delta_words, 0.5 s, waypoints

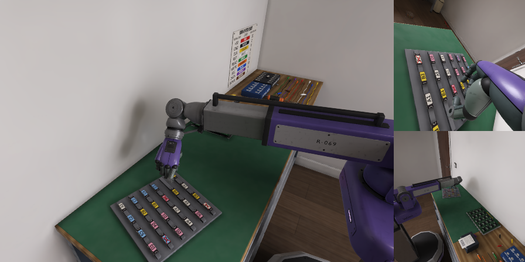R -73 566 566, -5 100 1, -17 0 -98, 19, tips 17 22 105, 17 74 105, 7 36 87, -9 31 78, -18 32 71. Base. Camera 654, 1 55 83, 100 -2 0

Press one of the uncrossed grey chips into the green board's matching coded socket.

R right 2 down 41 near 4 ccw 44 close 1t500500500i499499500m500500501r500500499l500500500 B500500500
